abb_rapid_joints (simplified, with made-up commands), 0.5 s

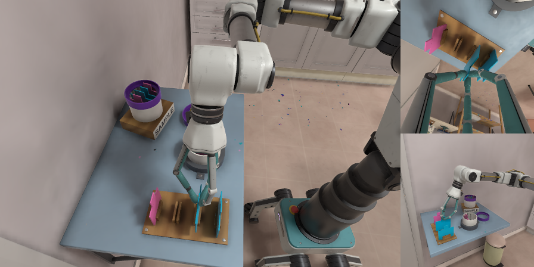R joints 93 25 -84 113 89 -71 -84, 538 125 122, 6 40 -91, -99 14 0, 0, tips 0 -7 200, 4 4 199, -5 4 199. Torso joints 307. Base. Camera 541 329 623, -1 -62 -79, -100 0 1
MoveAbsJ [93.4,25.4,-84.4,112.8,88.7,-71.5,-84.1], v10, fine, tool0;
g_MoveTo 0.0;
Set_thumb [0.0,-7.3,199.5];
Set_index [3.9,3.6,199.4];
Set_middle [-4.8,3.9,199.1];
Set_torso [306.8];
Set_base [0.0,0.0,0.0];

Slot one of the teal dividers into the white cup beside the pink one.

MoveAbsJ [102.2,30.1,-82.1,121.3,88.3,-77.4,-54.1], v200, fine, tool0;
g_MoveTo 2.9;
Set_thumb [0.0,5.2,194.9];
Set_index [-9.5,-5.4,193.0];
Set_middle [7.0,-5.0,193.3];
